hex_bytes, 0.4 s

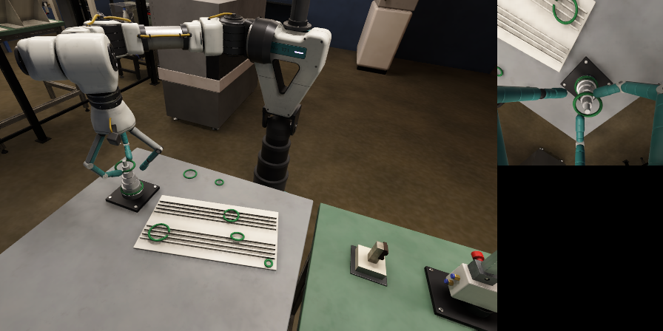R -264 443 489, 1 100 9, -99 0 11, 48, tips 0 -30 172, 26 15 172, -26 15 172. Camera 530, 5 63 78, 100 -8 0

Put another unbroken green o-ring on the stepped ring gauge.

8408009817FC7AB802BBF8008008008008008008077F47F2
